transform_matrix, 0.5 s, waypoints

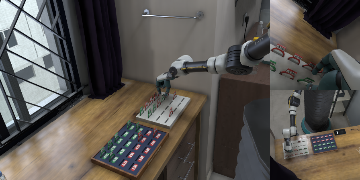R 407 -683 824, 6 -3 -100, 87 -49 7, 11, tips 15 28 125, 16 65 126, 6 43 74, -10 40 66, -22 39 60. Base. Camera 315 503 1531, 18 -85 -50, -98 -15 -9
matrix: 0.493 0.868 0.060 0.407 0.870 -0.492 -0.030 -0.683 0.003 0.067 -0.998 0.824; gripper: 0.011; thumb: 0.015 0.028 0.125; index: 0.016 0.065 0.126; middle: 0.006 0.043 0.074; ring: -0.010 0.040 0.066; little: -0.022 0.039 0.060
base: 0.000 0.000 0.000

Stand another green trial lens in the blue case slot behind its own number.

matrix: 0.494 0.868 0.059 0.409 0.870 -0.493 -0.028 -0.683 0.005 0.065 -0.998 0.804; gripper: 0.000; thumb: 0.015 0.039 0.125; index: 0.017 0.052 0.126; little: -0.021 0.039 0.060
